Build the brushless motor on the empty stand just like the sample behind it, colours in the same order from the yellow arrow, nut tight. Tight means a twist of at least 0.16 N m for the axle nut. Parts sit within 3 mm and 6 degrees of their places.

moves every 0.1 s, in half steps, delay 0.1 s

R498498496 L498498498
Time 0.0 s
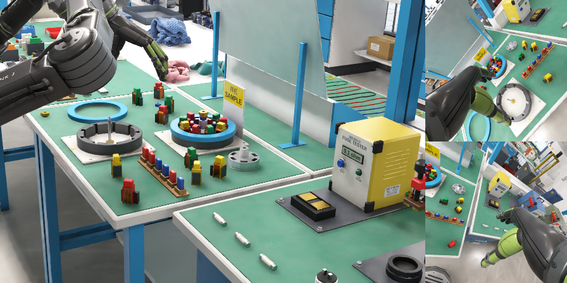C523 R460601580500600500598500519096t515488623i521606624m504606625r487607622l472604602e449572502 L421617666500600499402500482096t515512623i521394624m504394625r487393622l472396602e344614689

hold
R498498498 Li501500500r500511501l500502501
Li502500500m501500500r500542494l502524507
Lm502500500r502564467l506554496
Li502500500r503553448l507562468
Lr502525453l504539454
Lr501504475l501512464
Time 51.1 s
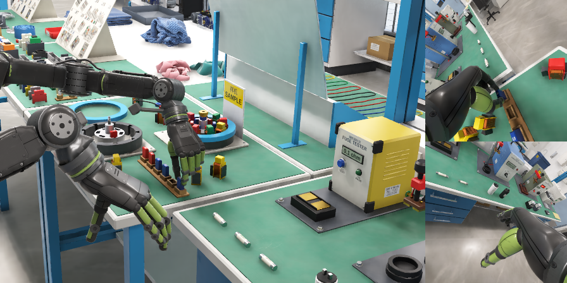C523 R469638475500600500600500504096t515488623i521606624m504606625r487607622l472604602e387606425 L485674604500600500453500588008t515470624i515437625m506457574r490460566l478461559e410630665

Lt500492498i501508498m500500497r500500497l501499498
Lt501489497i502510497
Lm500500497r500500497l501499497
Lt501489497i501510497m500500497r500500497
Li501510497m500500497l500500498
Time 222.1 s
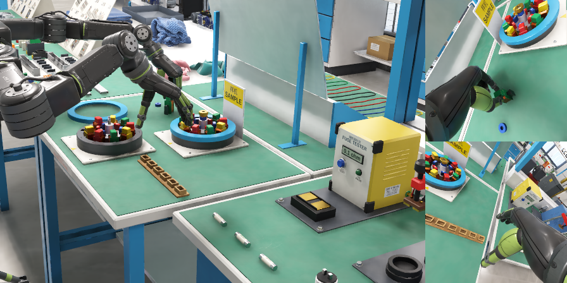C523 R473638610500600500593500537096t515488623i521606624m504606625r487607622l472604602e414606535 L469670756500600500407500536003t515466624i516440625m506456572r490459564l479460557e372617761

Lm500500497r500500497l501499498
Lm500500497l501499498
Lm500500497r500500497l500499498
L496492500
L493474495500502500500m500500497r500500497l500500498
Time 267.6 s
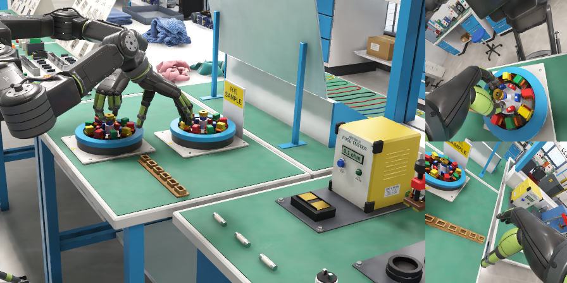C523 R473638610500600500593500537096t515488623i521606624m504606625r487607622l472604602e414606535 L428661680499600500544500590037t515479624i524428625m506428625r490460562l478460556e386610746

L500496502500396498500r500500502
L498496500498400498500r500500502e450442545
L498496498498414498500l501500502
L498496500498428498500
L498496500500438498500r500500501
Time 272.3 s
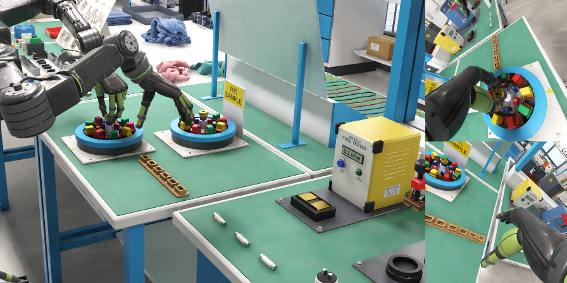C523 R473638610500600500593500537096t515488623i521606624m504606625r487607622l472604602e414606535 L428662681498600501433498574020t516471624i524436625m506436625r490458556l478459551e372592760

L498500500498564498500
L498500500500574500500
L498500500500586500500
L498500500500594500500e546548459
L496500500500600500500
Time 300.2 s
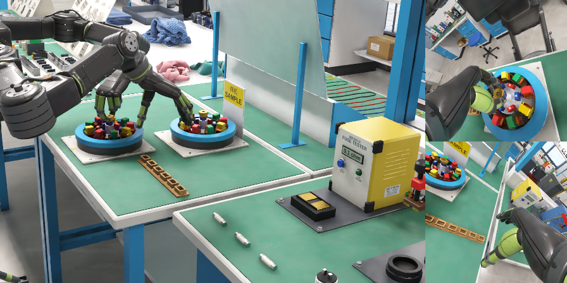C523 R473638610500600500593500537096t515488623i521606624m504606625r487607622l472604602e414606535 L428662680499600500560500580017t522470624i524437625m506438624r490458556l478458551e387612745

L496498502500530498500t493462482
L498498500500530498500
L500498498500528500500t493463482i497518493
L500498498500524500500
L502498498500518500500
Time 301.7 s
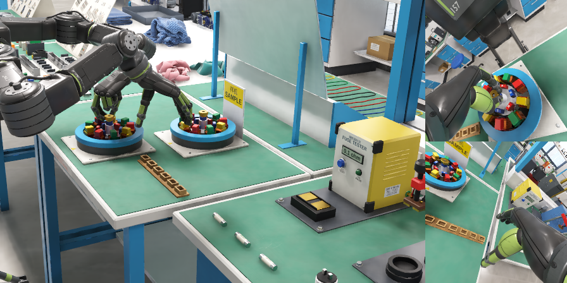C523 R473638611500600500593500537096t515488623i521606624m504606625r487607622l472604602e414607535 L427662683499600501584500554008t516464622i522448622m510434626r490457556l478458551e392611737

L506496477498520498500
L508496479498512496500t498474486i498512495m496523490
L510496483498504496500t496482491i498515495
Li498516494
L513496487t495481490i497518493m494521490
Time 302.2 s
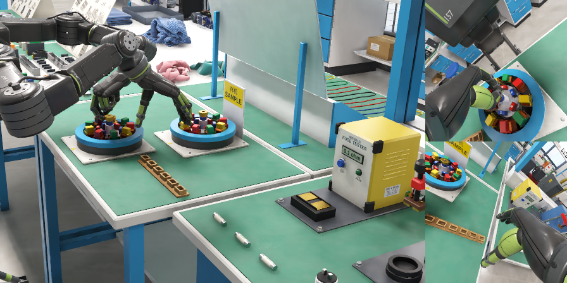C523 R473638610500600500593500537096t515488623i521606624m504606625r487607622l472604602e414607535 L427662682499600501590501543000t526450617i523445624m511439625r490457556l478458551e394611733

Lt494480489i496520492m494522490
Li496520491
Lt494480488i497521490m499523488
L513496489t494485491i498518492m500518490r500500501l500500501
L511496489t493505501i501501498m501503496r500502503
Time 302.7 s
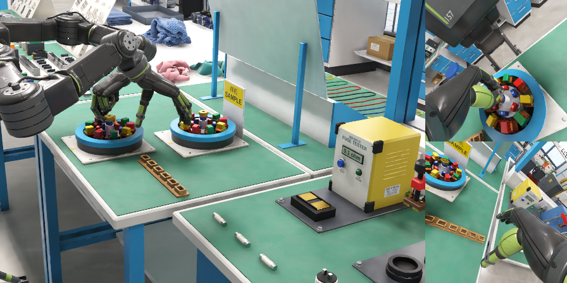C523 R473638610500600500593500537096t515488623i521606624m504606625r487607622l472604602e414607535 L427662681499600501590501543000t528449618i524444625m505441625r490457556l478458551e394611733

L509492491t489529506i501486500m501485499r500501505l501502505
L511486493t488537507i502480500m500480500r500502506l501503508
L508472497t486546508i501483501m500477502e498480502
L502462504498494498500t482543504i500486500m500489501r500500502e499474508
L489458527500484500500t490519499i501493500r500500502e481476536
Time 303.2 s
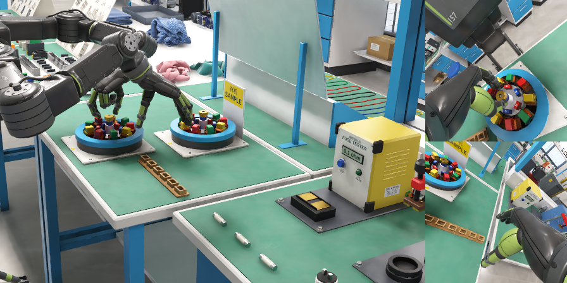C523 R473638610500600500593500537096t515488623i521606624m504606625r487607622l472604602e414606535 L428658680500600500590500544047t518484624i523425625m506420625r490460563l479461558e394609733

L472462557500470500500t498500500m500501500r500500502e461484570
L460468580498458498500t501491501r500500502e439486594
L455476591498452498500t503491501r500500502
L457478593498450500500
L459478593498450502500
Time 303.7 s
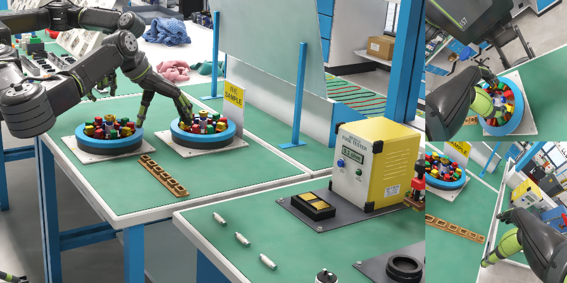C523 R473638610500600500593500537096t515488623i521606624m504606625r487607622l472604602e414606535 L420650698501600500570500571053t514488624i524420625m506420625r490459565l479461559e381605753

L457480593498448502500e403490574
L455480593500448500500
L455478593500450500500
L455480593498450500500
L457480593498450500500e397494534
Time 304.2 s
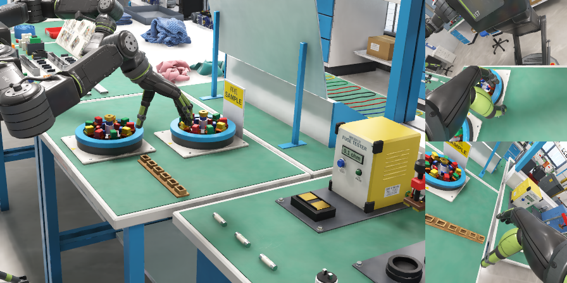C523 R473638610500600500593500537096t515488623i521606624m504606625r487607622l472604602e414606535 L410645723500600499529501596052t515487624i524420625m506420625r490459566l479461559e354603773

L457480593500450500500e396492526
L457480593500450500500e401496518
L457480593500450500500e404494510
L457480593500450500500
L457478589500452500500
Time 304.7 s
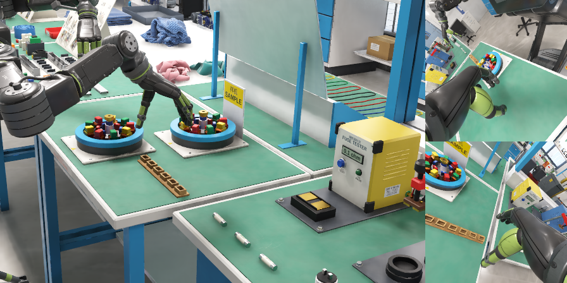C523 R473639610500600500593500537096t515488623i521606624m504606625r487607622l472604602e414606535 L399640749501600499482501598052t515487624i524420625m506420625r490459566l479461559e326602779

L464480578500458500500
L472488559500468502500
L482492538502480502500
L492494517502490500500
hold
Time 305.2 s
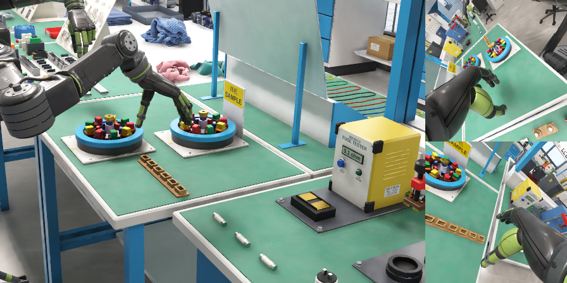C523 R473638610500600500593500537096t515488623i521606624m504606625r487607622l472604602e414607535 L392637765501600499453501588052t515487624i524420625m506420625r490459566l479461559e311603779

hold
hold
hold
L500500498
L502500496
hold
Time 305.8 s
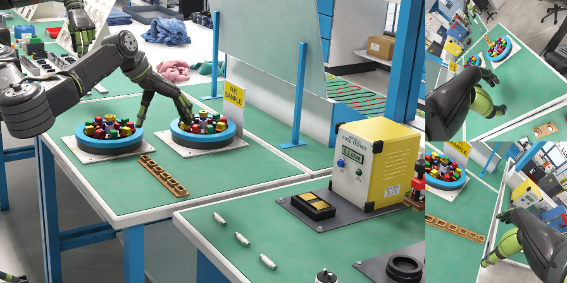C523 R473638610500600500593500537096t515488623i521606624m504606625r487607622l472604602e414607535 L392637765501600499453501588052t515487624i524420625m506420625r490459566l479461559e311603779

hold
L500498500
hold
L500498496t500496500i500505500m500505500
L510502477
L521508452500498500500t500496500i500505500m500505500
L531514427500496500500t500496500i500503500m500503500e520492502
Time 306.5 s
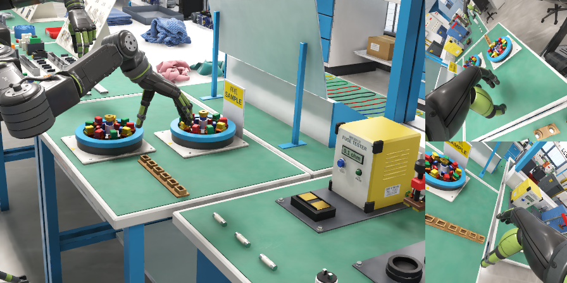C523 R473638610500600500593500537096t515488623i521606624m504606625r487607622l472604602e414607535 L393637763501600499453501588046t515484624i524423625m506423625r490459566l479461559e312603779

L539516410500494500500
L543516403500494500500t501488498i499506499m500506498r500500498l500499498
L543518403500494500500t500497500i500502500m500502500r500501500l500499500
L542516401500494500500t500490498i500506499m500505499r500500498l500499499
L542518401500494500500t499505501i501497501m500497501r500500501l500500501e562490498
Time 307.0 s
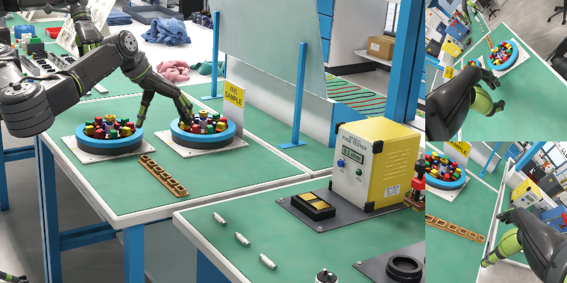C523 R473638610500600500593500537096t515488623i521606624m504606625r487607622l472604602e414606535 L403642739500600500449500586031t516475623i523429625m506429624r490460565l478461558e321602779

L543518403
L542516401500496498500
L542518401500494498500i500499500
L542518401500494498500e586490477
L543516403500494500500e588484471
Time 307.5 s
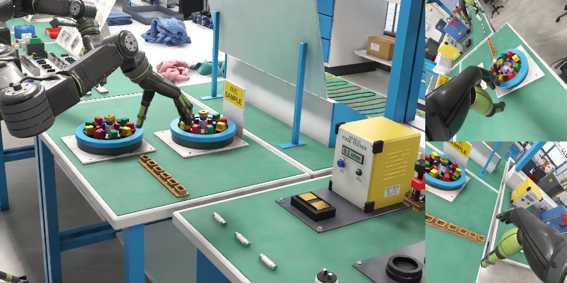C523 R473638610500600500593500537096t515488623i521606624m504606625r487607622l472604602e414606535 L414647713500600500445500583038t515480624i524426626m506427625r490460566l478461559e341600777

L543516403500494500500e591486463
L541520405500494498500e588492457
L537522412500494498500e582498454
L529526431e564502459
L520524454498496498500
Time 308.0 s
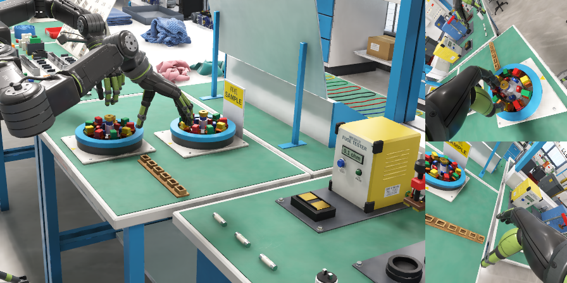C523 R473638610500600500593500537096t515488623i521606624m504606625r487607622l472604602e414606535 L425653687499600501440499580038t515480624i524427625m506427625r490460566l478461559e365597766

L510514477
hold
hold
hold
hold
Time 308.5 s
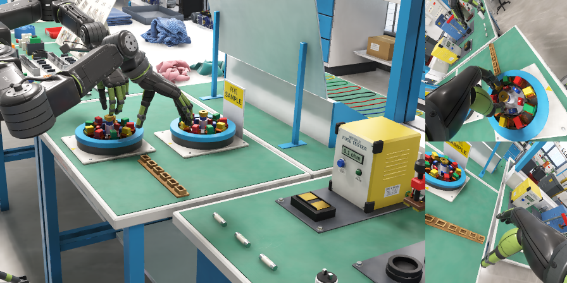C523 R473638610500600500593500537096t515488623i521606624m504606625r487607622l472604602e414606535 L428656680500600500439500579038t515480624i524427625m506427625r490460566l478461559e371598762

hold
hold
L496498502
hold
L498498502
hold
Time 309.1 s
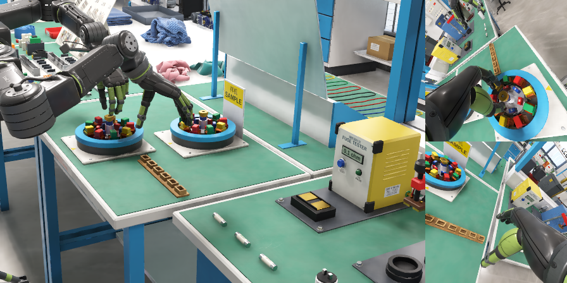C523 R473638610500600500593500537096t515488623i521606624m504606625r487607622l472604602e414606535 L428656680500600500439500579038t515480624i524427625m506427625r490460566l478461559e370598762

hold
L496508500502500500500
L496518500
L496526500
L498526500
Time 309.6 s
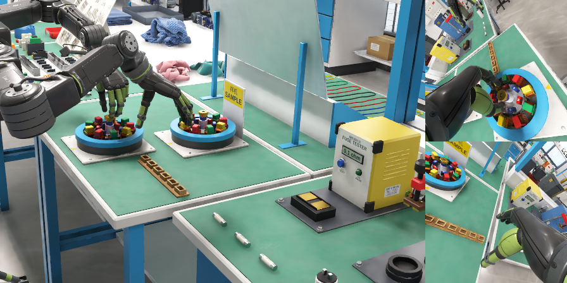C523 R473638610500600500593500537096t515488623i521606624m504606625r487607622l472604602e414606535 L428659680500600501439499579038t515480624i524427625m506427625r490460566l478461559e371599762

L498516500
hold
L496498500500500500500
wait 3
Lt500494500i500505500m500505500
L498498502
